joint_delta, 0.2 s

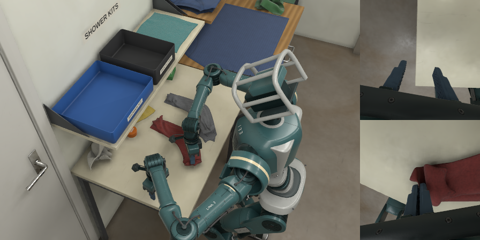R joints 84 12 -98 107 -91 73 59, 316 61 820, -13 17 -98, 57 -79 -21, 3. L joints 103 74 -102 123 -86 88 -142, 366 310 898, -1 0 -100, -18 -98 1, 52. Torso joints 320. Base. Camera -55 982 2255, 28 -59 -76, -91 -41 -1

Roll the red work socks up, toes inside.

R466567536502548462417502 B500500500
